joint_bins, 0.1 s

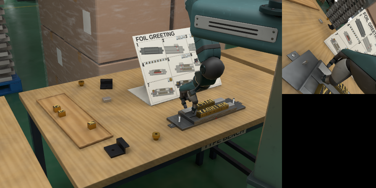R joints 28 91 124 -73 -16, 312 -129 888, -4 -17 -99, 96 -27 0, 19, tips 15 23 125, 16 70 125, 6 44 67. Torso joints 969. Base. Camera -253 787 1450, 60 -67 -43, -74 -67 1

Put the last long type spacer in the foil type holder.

128 125 131 128 128 59 128 127 128 128 129 128 128 128 130 128 128 128 128
